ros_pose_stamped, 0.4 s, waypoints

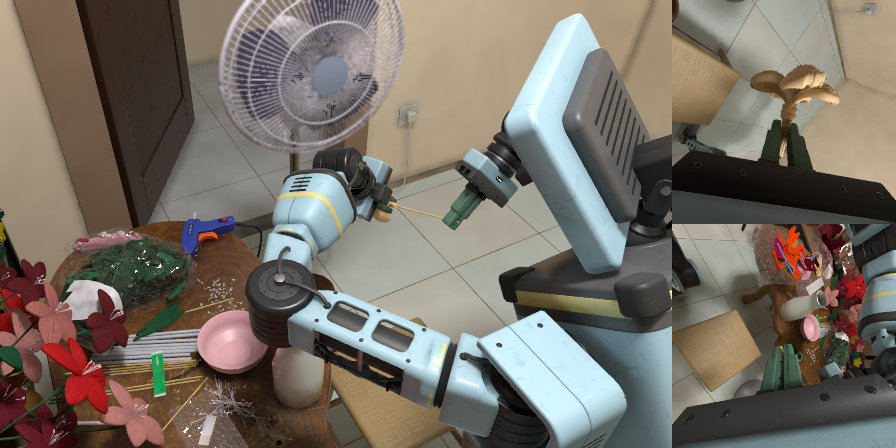R 469 74 287, -9 73 -68, 20 68 70, 3. L 633 97 210, 13 -66 -74, 40 -65 65, 10. Camera -133 671 1011, 64 -38 -67, -48 -88 4
right_pose: {position: {x: 0.4688, y: 0.0736, z: 0.2870}, orientation: {x: -0.075, y: -0.913, z: -0.393, w: 0.083}}
right_gripper: {position: 0.0027}
left_pose: {position: {x: 0.6326, y: 0.0973, z: 0.2099}, orientation: {x: 0.908, y: 0.214, z: -0.014, w: 0.359}}
left_gripper: {position: 0.0101}

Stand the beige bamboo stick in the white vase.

right_pose: {position: {x: 0.4635, y: 0.0729, z: 0.2888}, orientation: {x: -0.075, y: -0.913, z: -0.393, w: 0.083}}
right_gripper: {position: 0.0003}
left_gripper: {position: 0.0086}
